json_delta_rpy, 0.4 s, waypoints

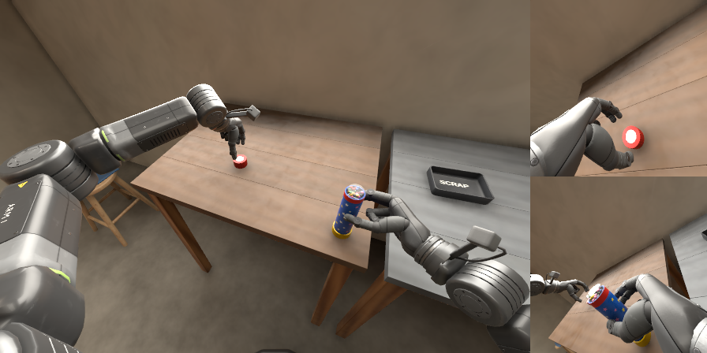R 472 -12 100, 1 98 -22, 100 -1 2, 33, tips 16 22 124, 25 70 125, 6 70 125, -10 43 56, -22 42 51. L 617 351 72, -1 0 -100, -97 -25 1, 62, tips 15 -8 124, 24 -85 126, 6 -85 125, -10 -41 66, -21 -39 59. Base. Head 23 36. Camera 158 35 483, 63 31 -71, 38 -92 -6

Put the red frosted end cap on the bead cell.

{"right": {"position": {"x": -0.2, "y": 0.3, "z": -2.3}, "rotation": {"roll": -0.1, "pitch": 0.1, "yaw": 0.0}, "grip": 0.19, "thumb": {"thumb_x": -1.9, "thumb_y": 14.3, "thumb_z": -3.1}, "index": {"index_x": -1.1, "index_y": -8.8, "index_z": -2.0}, "middle": {"middle_x": -0.1, "middle_y": -7.6, "middle_z": -2.5}, "ring": {"ring_x": -0.1, "ring_y": 0.3, "ring_z": -0.1}, "little": {"little_x": 0.4, "little_y": 0.0, "little_z": -0.1}}, "left": {"position": {"x": 1.5, "y": 1.6, "z": -3.6}, "rotation": {"roll": 0.2, "pitch": -0.4, "yaw": 0.3}, "thumb": {"thumb_x": 0.1, "thumb_y": -0.1, "thumb_z": 0.0}, "index": {"index_x": -0.2, "index_y": -0.1, "index_z": -0.1}, "ring": {"ring_x": 0.0, "ring_y": -0.1, "ring_z": -0.4}, "little": {"little_x": 0.1, "little_y": 0.0, "little_z": 0.1}}}
